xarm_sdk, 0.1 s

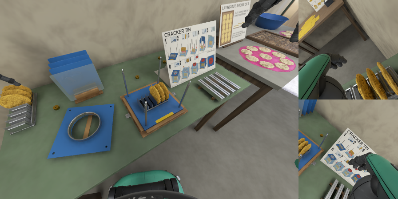R 443 -378 370, 0 1 -100, 87 49 1, 96, tips 15 -12 123, 21 106 124, 4 106 125, -13 107 122, -28 104 102. L 527 570 139, 0 0 -100, 46 -89 0, 96, tips 16 18 120, 21 -112 121, 4 -112 122, -12 -113 118, -28 -110 98. Base. Head -7 42. Camera 153 -10 473, 61 -9 -78, -12 -99 2
right.set_servo_cartesian([443.0, -377.9, 370.4, 179.6, -0.2, 119.1])
right.set_gripper_position(850)
right.move_thumb(15.0, -12.0, 123.1)
right.move_index(21.1, 105.7, 124.2)
right.move_middle(4.0, 106.3, 125.3)
right.move_ring(-12.5, 106.7, 121.6)
right.move_little(-28.1, 104.4, 102.2)
left.set_servo_cartesian([526.6, 570.5, 139.2, 179.8, -0.2, 27.6])
left.set_gripper_position(850)
left.move_thumb(15.7, 18.3, 120.1)
left.move_index(21.2, -111.8, 120.9)
left.move_middle(4.0, -112.1, 122.2)
left.move_ring(-12.3, -112.7, 118.5)
left.move_little(-27.9, -109.8, 98.3)
base.move(0.0, 0.0, 0.0)
head.move(-7.0, 42.2)

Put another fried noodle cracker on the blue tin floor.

right.set_servo_cartesian([442.8, -378.7, 370.2, 179.5, -0.2, 119.1])
left.set_servo_cartesian([527.3, 569.3, 128.1, 180.0, -0.5, 27.4])
left.move_thumb(15.5, 18.2, 120.1)
left.move_index(21.1, -112.6, 121.0)
left.move_middle(4.1, -112.8, 122.5)
left.move_ring(-12.2, -112.8, 118.7)
left.move_little(-27.9, -109.3, 98.5)
base.move(-0.2, 0.0, 0.0)
head.move(-7.0, 42.1)
